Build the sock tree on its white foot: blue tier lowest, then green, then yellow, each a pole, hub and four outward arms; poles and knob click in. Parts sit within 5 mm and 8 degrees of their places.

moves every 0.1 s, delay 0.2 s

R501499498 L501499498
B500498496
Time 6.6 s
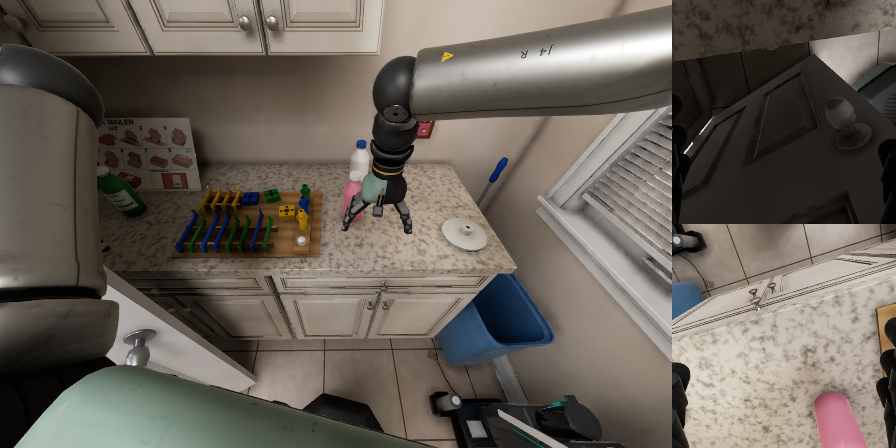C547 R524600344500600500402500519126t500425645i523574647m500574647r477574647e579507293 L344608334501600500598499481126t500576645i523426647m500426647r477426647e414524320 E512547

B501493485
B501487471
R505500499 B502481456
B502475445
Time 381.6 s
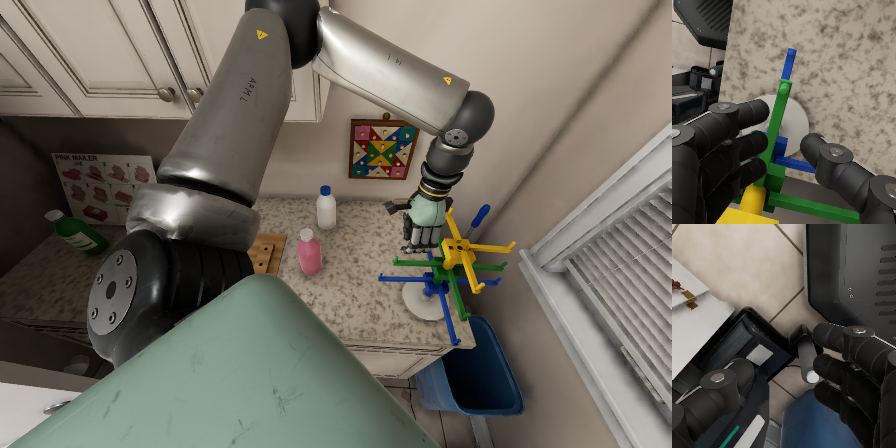C548 R561778176500600500428499570040t500470645i523528646m500528646r477528646e581632176 L547613335493599491488508599021t500520645i523481646m500481646r477481647e482512348 E545548

B487518526
B478530543
B471540555
B467545562
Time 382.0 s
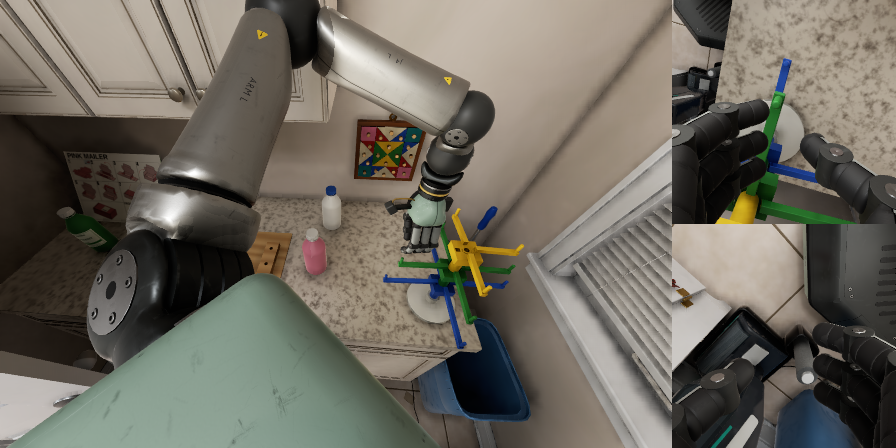C548 R559778177499600501428499570040t500470645i523528646m500528646r477528646e578632176 L546613336492599491488508599021t500520645i523481646m500481646r477481647e479512349 E545548

B467544562
B470539557
B477531546
B486519529
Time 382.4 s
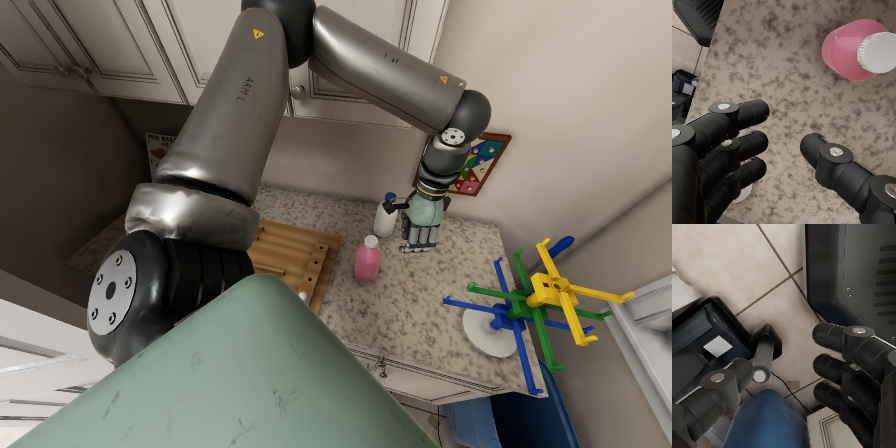C548 R561777175500600500428500570040t500470645i523528646m500528646r477528646e583632174 L547613335493599490488509599021t500520645i523481646m500481646r477481647e483512347 E545548

hold
hold
hold
hold
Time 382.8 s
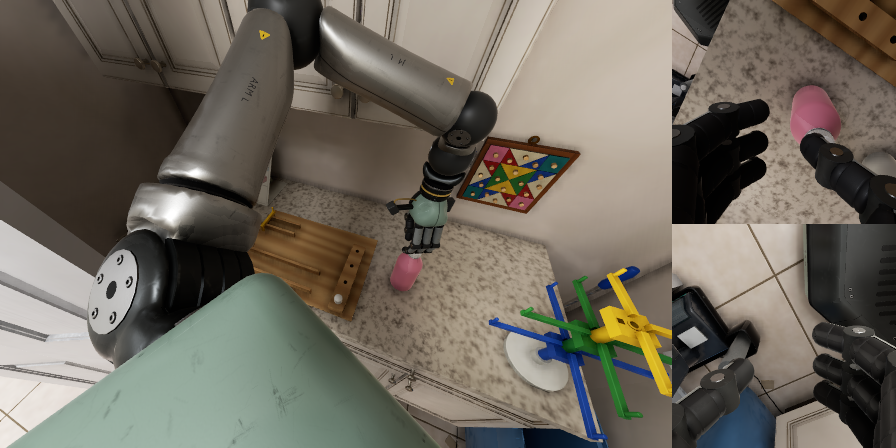C548 R563778176500600500428500570040t500470645i523528646m500528646r477528646e584632175 L549613335494599491488509599021t500520645i523481646m500481646r477481647e486512347 E545548

hold
hold
hold
hold
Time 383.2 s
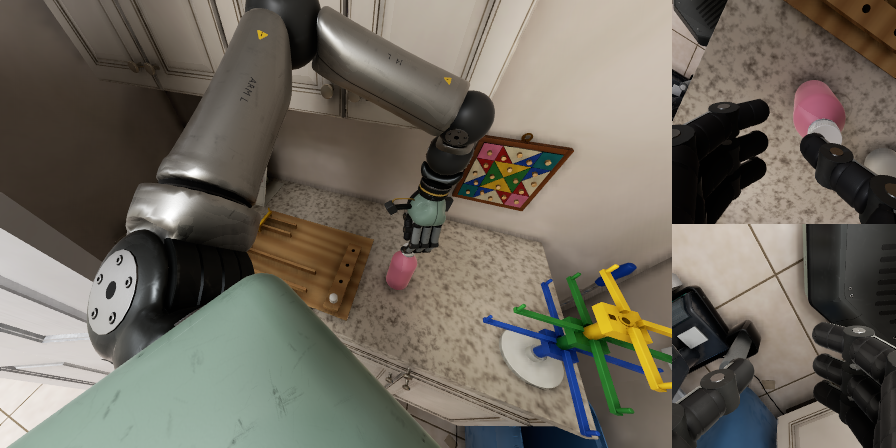C548 R560778177499600500428499570040t500470645i523528646m500528646r477528646e580632176 L547613335493599491488508599021t500520645i523481646m500481646r477481647e481512348 E545548

hold
hold
L497496500
L493494502500499500500
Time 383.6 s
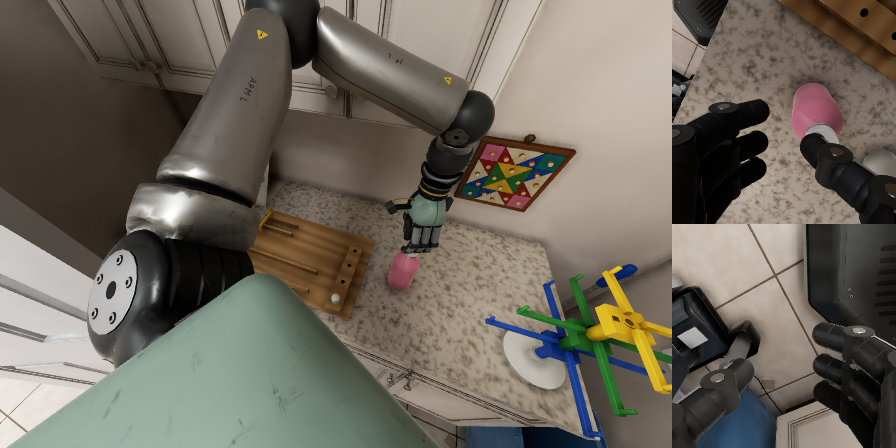C548 R561778176500600500428500570040t500470645i523528646m500528646r477528646e582632176 L547613335493599491488508599021t500520645i523481646m500481646r477481647e483512348 E545548

L486501506500497500500
L479511511500496500500
L472523516500494500500e477519515
L467531518501493499500e471528518
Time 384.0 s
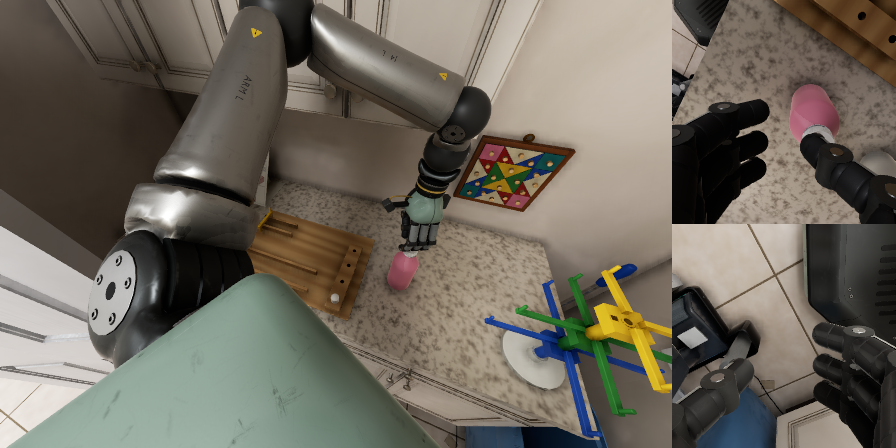C548 R561778176500600500428499570040t500470645i523528646m500528646r477528646e581632176 L546612336493599491487508599021t500520645i523481646m500481646r477481647e480512349 E545548

L465534519501493499500
L463534519501493499500e466530514
L462532518501492499500e463532512
L459531518502492500500
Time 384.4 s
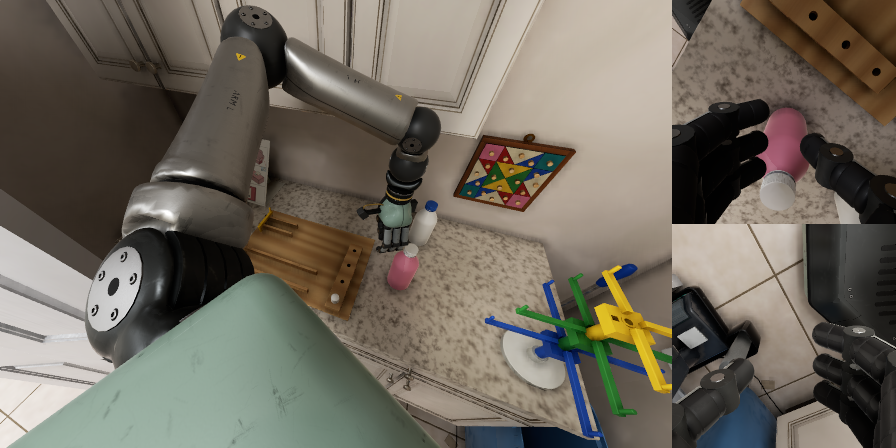C548 R561778176500600500428500570040t500470645i523528646m500528646r477528646e582632175 L532625344495599491477508597021t500520645i523481646m500481646r477481647e468522355 E545548

L457529518502491500500e460527504
L458526517501491500500e460528501
L456526517500491500500
L456524517501490500500
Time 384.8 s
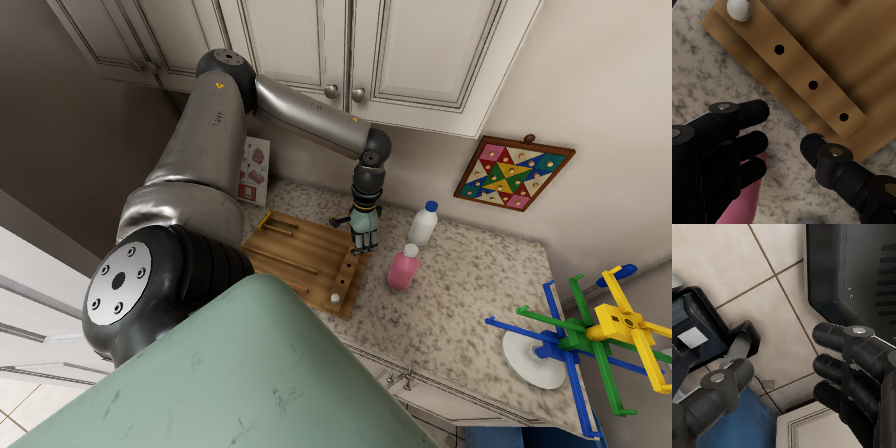C548 R561778176500600500428500570040t500470645i523528646m500528646r477528646e582632176 L515639353497600492465506593021t500520645i523481646m500481646r477481647e451535359 E545548

L454521516501489501500e460522491
L453517516500489501500e461520488
Re502500500 L453514517500489501500e460519485
L453512518501488500500e462518482
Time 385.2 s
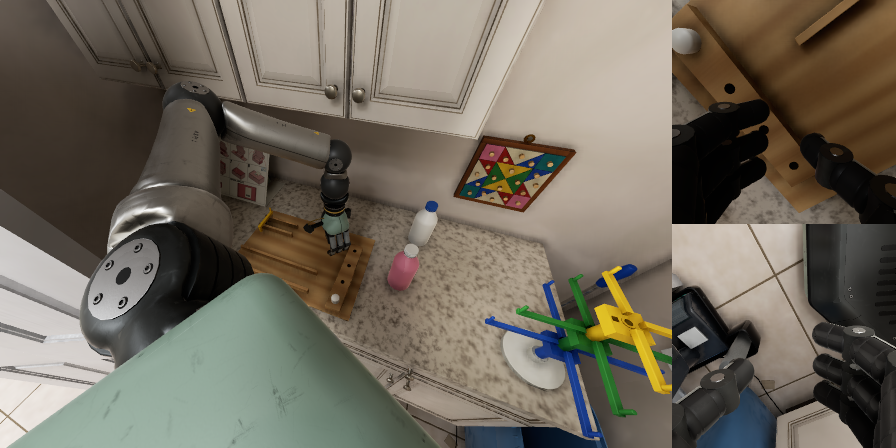C548 R561778176500600500428500570040t500470645i523528646m500528646r477528646e581632176 L496650360498600492451506587021t500520645i523481646m500481646r477481647e432546356 E545548

R500500499 L452510521501487501500
L453508524501487501500
L457507526500488500500
L458506528500488500500
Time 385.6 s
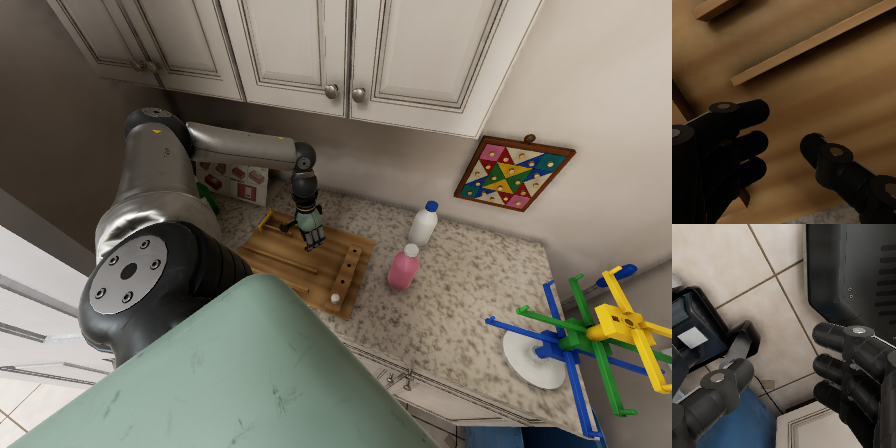C548 R561778176500600500428500570040t500470645i523528646m500528646r477528646e582632176 L478655368499600492438506578021t500520645i523481646m500481646r477481647e416553348 E545548

L459505531500487501500
L460504532500487501500
L461505533499488501500
L462505533499489500500
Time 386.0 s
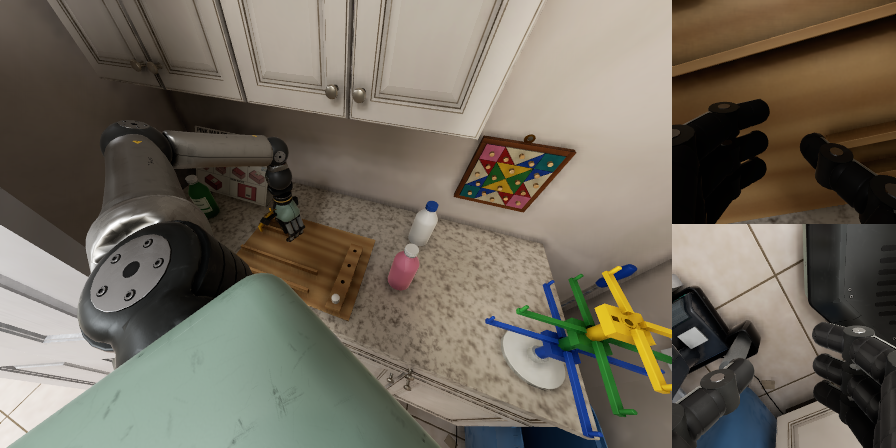C548 R561778176500600500428500570040t500470645i523528646m500528646r477528646e582632176 L457659382501600491422506563021t500520645i523481646m500481646r477481647e409555343 E545548

L462505535500490500500
L462505536500490501500
L465504534500490501500
L470503530501491501500
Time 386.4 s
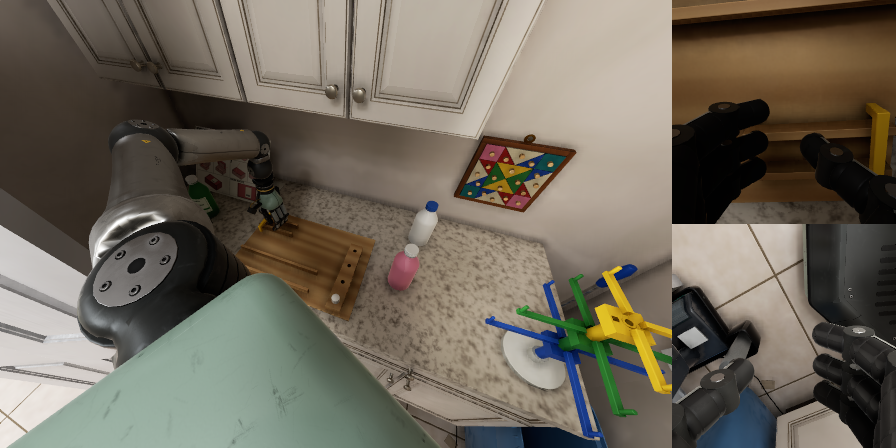C548 R561778176500600500428500570040t500470645i523528646m500528646r477528646e582632176 L440662398502599489413507548021t500520645i523481646m500481646r477481647e412556345 E545548

L477502523501494501500
L485501513501496500500
L493500505
L497499500
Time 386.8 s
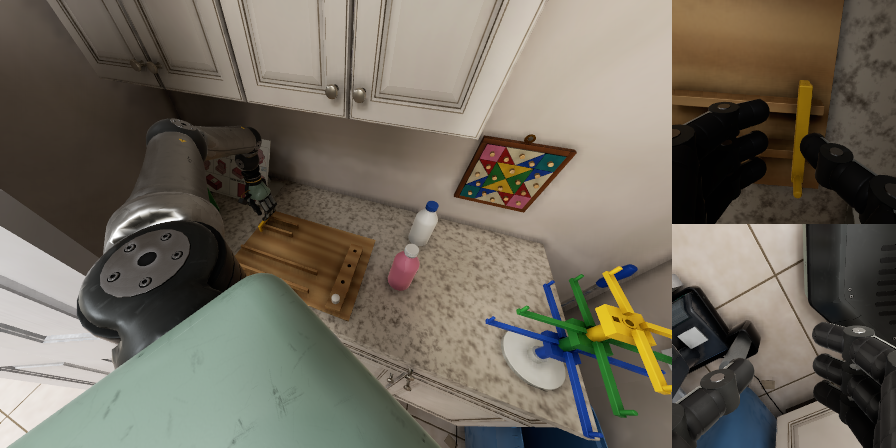C548 R561778176500600500428500570040t500470645i523528646m500528646r477528646e582632175 L427664410503599489407507537021t500520645i523481646m500481646r477481647e423559352 E545548

hold
hold
hold
hold
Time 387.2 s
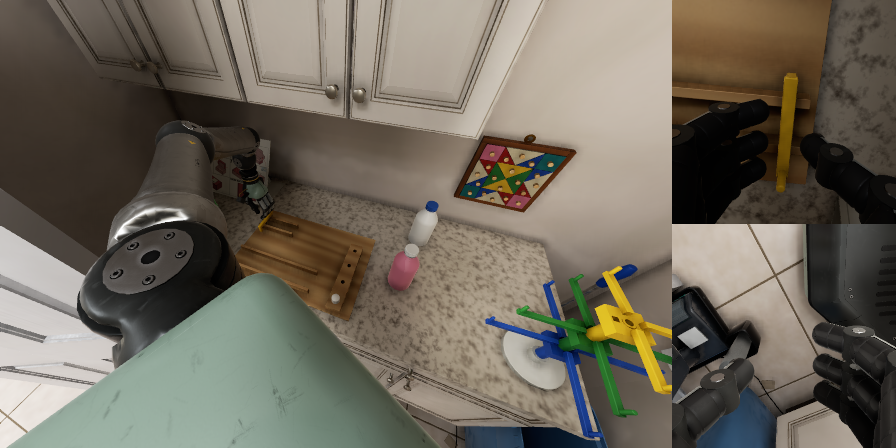C548 R561778176500600500428500570040t500470645i523528646m500528646r477528646e582632175 L425664413504599489407507535021t500520645i523481646m500481646r477481647e425560352 E545548

L501498498
hold
hold
hold
L500502498
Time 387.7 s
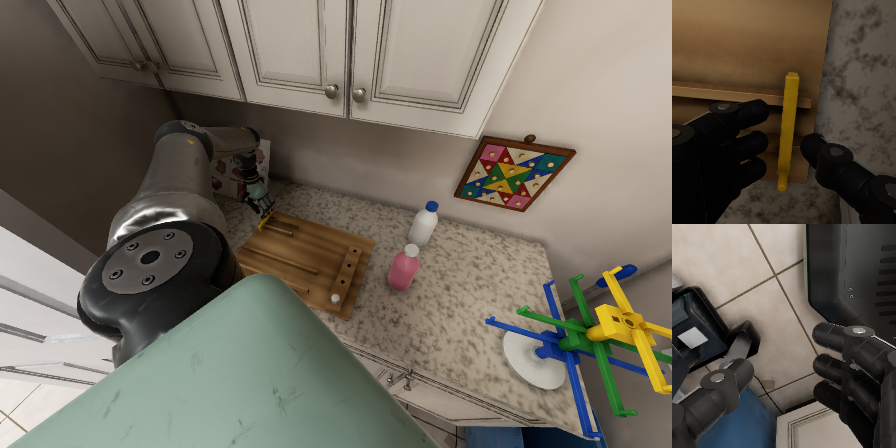C548 R561778176500600500428500570040t500470645i523528646m500528646r477528646e582632175 L425664413504599489407507535021t500520645i523481646m500481646r477481647e425559352 E545548

L500507498
L499513498500500501500
L499517498e508514501
L499518498
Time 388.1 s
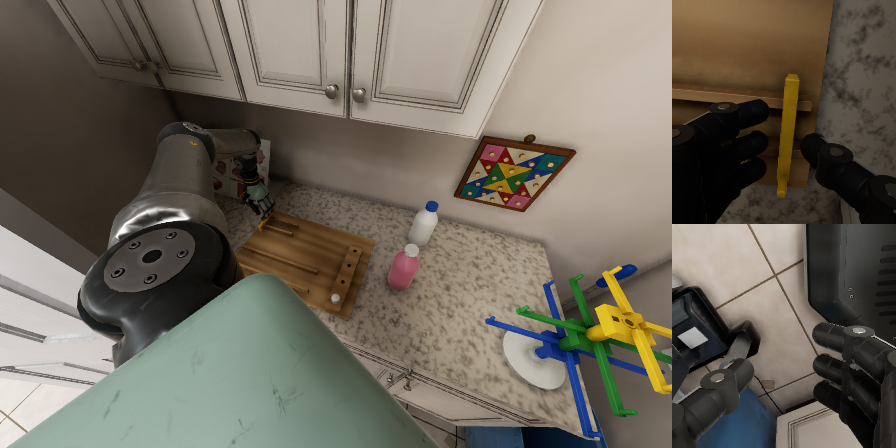C548 R561778176500600500428500570040t500470645i523528646m500528646r477528646e582632175 L425667413503599489407507535021t500520645i523481646m500481646r477481647e425560353 E545548

L499516498
L500512498
L500508499
L500504499
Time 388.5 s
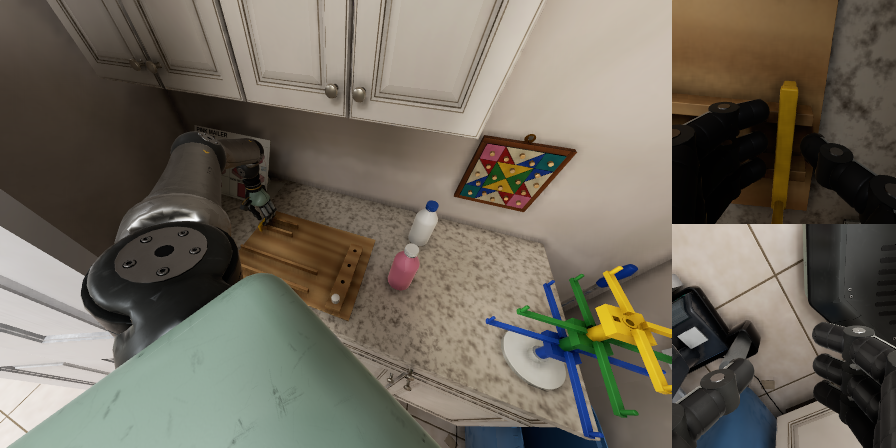C548 R561778176500600500428500570040t500470645i523528646m500528646r477528646e582632175 L424674412503599489407506535021t500520645i523481646m500481646r477481647e428565353 E545548

hold
L500498498
hold
hold
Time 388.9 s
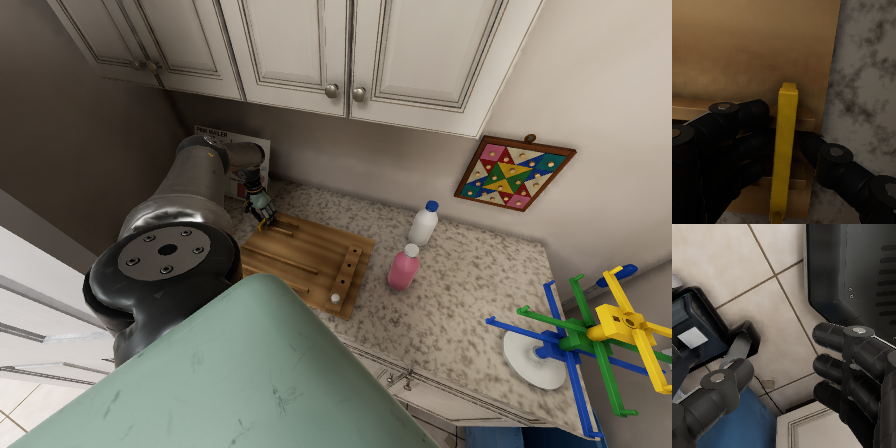C548 R561778176500600500428500570040t500470645i523528646m500528646r477528646e582632175 L424677412503599489407507535021t500520645i523481646m500481646r477481647e430567354 E545548

Lt500498500i500501500m500501500r500502500
L500498500t500495500i500504500m500504500r500505500
L500498500501500500500t500495500r500505500
Lt500495500i500504500m500504500r500506500
Lt500495500i500504500m500504500r500506500
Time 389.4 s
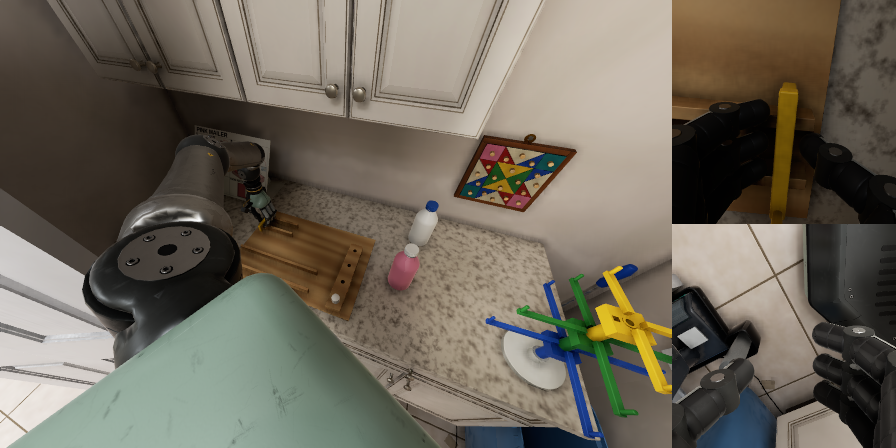C548 R561778176500600500428500570040t500470645i523528646m500528646r477528646e582632175 L424676412503599489407507535020t500520645i523482646m500482646r477482647e430567354 E545548

L500499498t500495500i500504500m500504500r500506500
Lt500499500i500504501m500504501r500506500
Li500499500m500505500r500501499
Lt500490495i500504498m500504498r500506497
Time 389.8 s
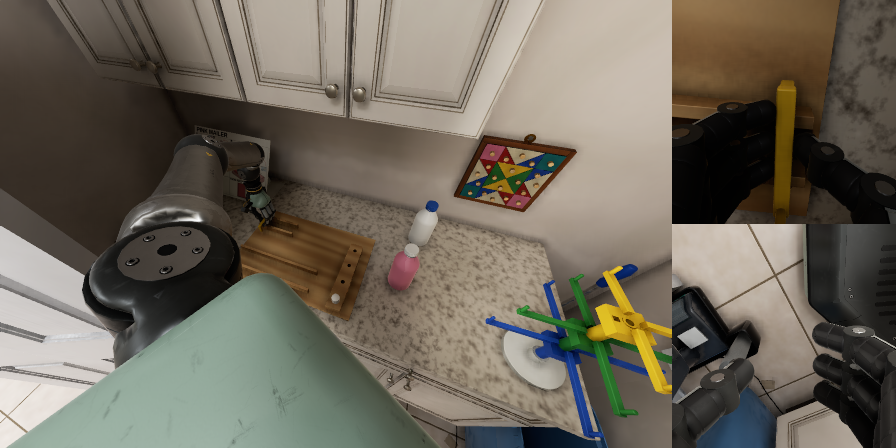C548 R561778176500600500428500570040t500470645i523528646m500528646r477528646e582632175 L424676413503599490407506535010t500514645i523486646m500487646r477488647e429567353 E545548

Lt500479490i500509496m500507496r500510495
Lt500472485i500513494m500511494r500514494
Lt500474486
Lt500476487i500514495m500512495
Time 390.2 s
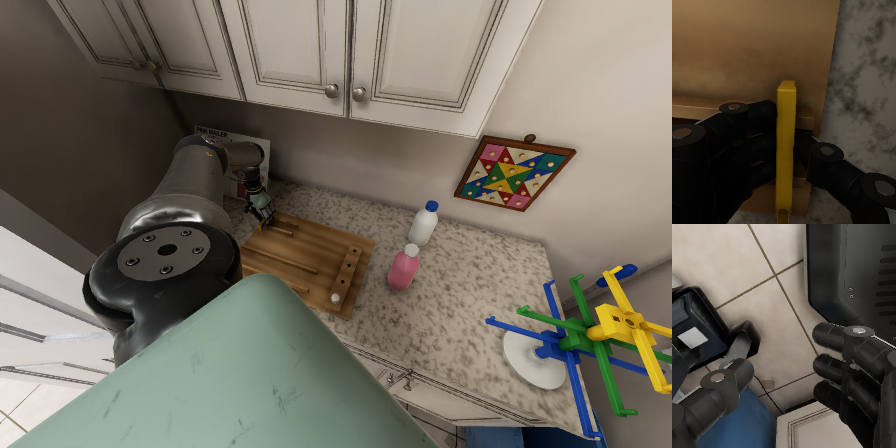C548 R561778176500600500428500570040t500470645i523528646m500528646r477528646e582632175 L424676413503599490407506535008t500514645i523487646m500489647r477490647e429567353 E545548

hold
L500497498
L500492498
L501485498500501500500
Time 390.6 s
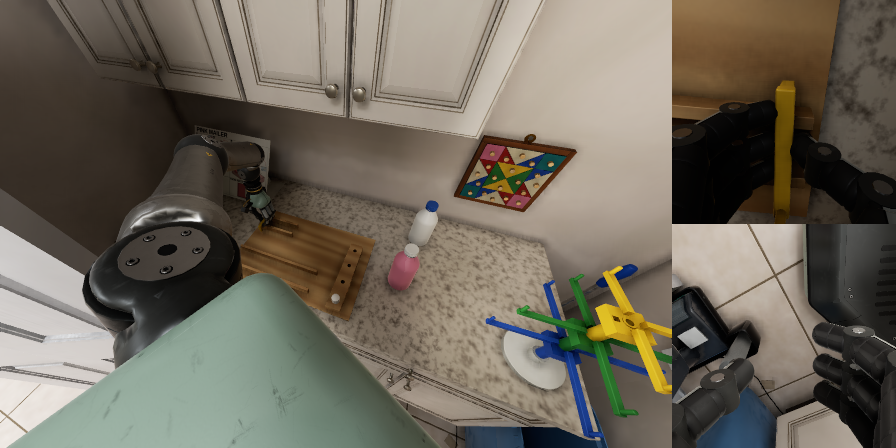C548 R561778176500600500428500570040t500470645i523528646m500528646r477528646e582632175 L424676413503599490407506535006t500512644i523487646m500488646r477490647e429567353 E545548

L507482495500504500500
L514482491500507500500
L527486484502514501500
L539489479506520502500
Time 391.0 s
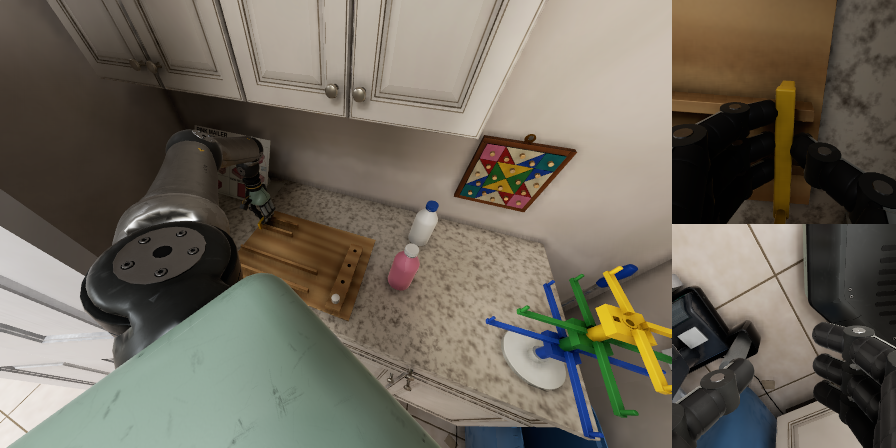C548 R561778176500600500428500570040t500470645i523528646m500528646r477528646e582632175 L426671412503599490408506538006t500512644i523487646m500488646r477490647e426563352 E545548

L544491476511523503500
L544491476514523503500
L546490474516525504500
L548488473517526504500
